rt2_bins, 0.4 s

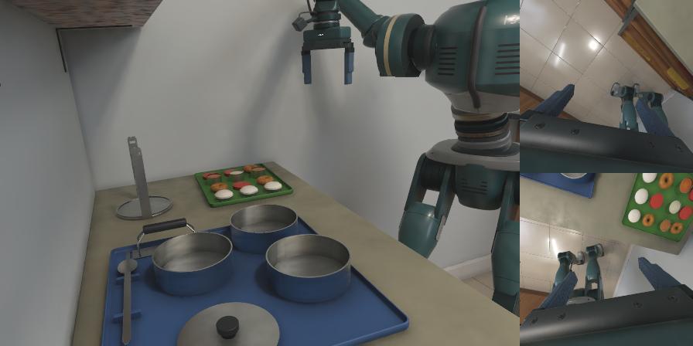R 291 -296 310, 0 0 -100, 0 -100 0, 110. L 380 374 241, 0 0 -100, 0 -100 0, 110. Base. Camera 1119 262 388, -68 -67 -30, -69 72 -7

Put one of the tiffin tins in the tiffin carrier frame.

0 128 128 128 128 128 128 0 128 128 128 128 128 128 0 166 104 177
